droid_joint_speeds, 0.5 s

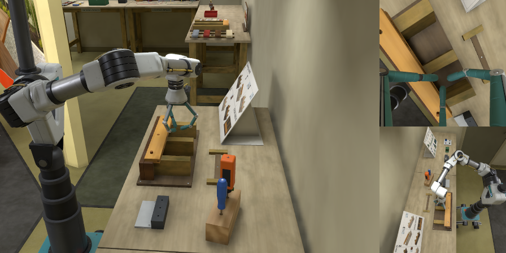R joints 118 12 -117 84 -63 73 -56, 522 63 123, 0 0 -100, 47 -88 0, 23, tips 0 -19 168, 15 9 168, -15 9 167. Torso joints 330. Base. Camera 639 -1231 815, -5 89 -45, 100 4 -2

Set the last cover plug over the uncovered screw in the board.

[-0.10, 0.27, -0.11, -0.18, -0.07, 0.00, -0.42, 0.87, 0.000, 0.000, 0.000, 0.000, 0.000, 0.000, 0.000, 0.000, 0.000, -0.002, 0.000, 0.000, 0.000]
